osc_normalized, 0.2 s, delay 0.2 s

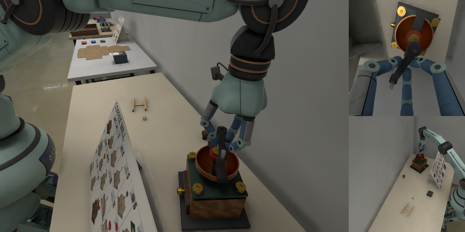R 521 -381 1043, -6 3 -100, 82 -57 -7, 15, tips 0 -18 147, 11 7 146, -13 8 146. Base. Camera 319 -601 1303, 30 76 -57, 93 -37 -1

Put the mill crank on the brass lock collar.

[0.002, 0.003, -0.054, -0.001, 0.021, 0.011, 0.99, 0.000, 0.000, 0.000, 0.000, 0.000, 0.000, 0.000, 0.000, 0.000, 0.000, 0.000, 0.000]
